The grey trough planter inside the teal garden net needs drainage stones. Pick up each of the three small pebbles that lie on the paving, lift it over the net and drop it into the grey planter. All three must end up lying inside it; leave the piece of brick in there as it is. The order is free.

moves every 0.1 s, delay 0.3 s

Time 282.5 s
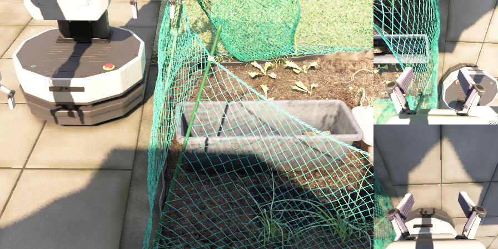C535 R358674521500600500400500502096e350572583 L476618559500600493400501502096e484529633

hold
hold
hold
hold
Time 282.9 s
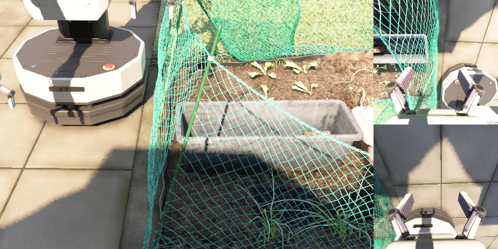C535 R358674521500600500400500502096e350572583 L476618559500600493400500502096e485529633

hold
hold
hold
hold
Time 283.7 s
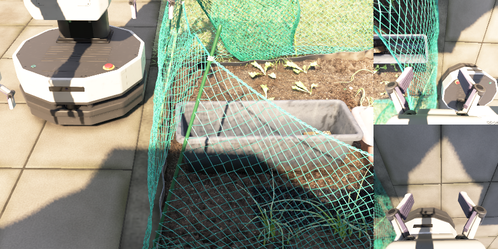C535 R358674521500600500400500502096e350572583 L476618559500600493400500502096e485529633

done
